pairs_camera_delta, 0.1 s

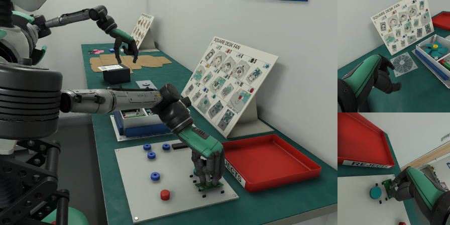R 96 161 640, 4 97 22, 91 6 -41, 4, tips 15 34 125, 15 62 126, 6 43 74, -10 40 66, -22 39 60. L -175 -221 1109, 4 99 14, -98 7 -20, 29, tips 15 -16 125, 15 -77 125, 6 -44 74, -10 -40 66, -21 -39 60. Base. Camera 433, 2 -91 -42

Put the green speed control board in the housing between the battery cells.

R: position x=+0 y=+0 z=+0 grip=-4 thumb thumb_x=+1 thumb_y=+8 thumb_z=-3 index index_x=+1 index_y=-7 index_z=-3 middle middle_x=+0 middle_y=+0 middle_z=-3 ring ring_x=+0 ring_y=+0 ring_z=-3 little little_x=+1 little_y=+0 little_z=-3 | L: position x=+0 y=+0 z=+0 grip=+1 thumb thumb_x=+0 thumb_y=+0 thumb_z=+0 index index_x=+0 index_y=+1 index_z=+0 middle middle_x=+0 middle_y=+0 middle_z=+0 ring ring_x=+0 ring_y=+0 ring_z=+0 little little_x=+1 little_y=+0 little_z=+0 | base forward=+0 left=+0 turn_left=+0.0
